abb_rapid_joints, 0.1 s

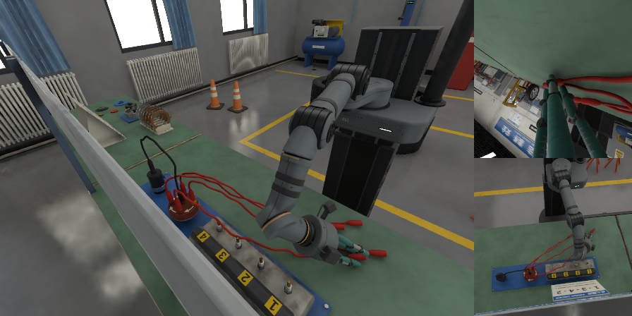R joints 10 -19 88 56 10 95 -79, 487 197 26, -59 53 -61, 31 -55 -78, 29. Torso joints 801. Base. Camera 938 231 619, -55 -61 -57, -71 70 -7
MoveAbsJ [10.4,-19.2,88.3,55.6,10.1,94.6,-79.1], vmax, fine, tool0;
g_MoveTo 29.1;
Set_torso [801.4];
Set_base [0.0,0.0,0.0];

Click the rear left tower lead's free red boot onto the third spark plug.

MoveAbsJ [10.2,-19.3,88.7,55.6,10.1,94.5,-79.3], vmax, fine, tool0;
g_MoveTo 0.0;
